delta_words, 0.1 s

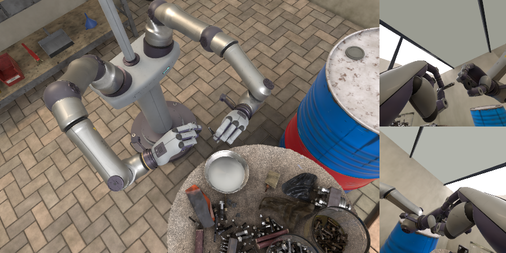R -41 677 328, 80 42 43, 44 -90 5, 0, tips 16 33 136, 24 68 138, 6 32 79, -11 27 71. L 9 684 290, -65 21 -73, -10 93 36, 0, tips 17 -41 113, 24 -58 114, 5 -32 79, -11 -28 70. Camera 837, -8 89 46, 100 9 0

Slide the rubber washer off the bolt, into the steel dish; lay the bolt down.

R left 6 down 12 near 25 tipnear 8 cw 2 tipleft 4 close 1t503513496i499487495m500500500r500500500 L right 2 down 8 near 2 tipaway 1 tipright 1t501498498i500506496m500501501r500500500
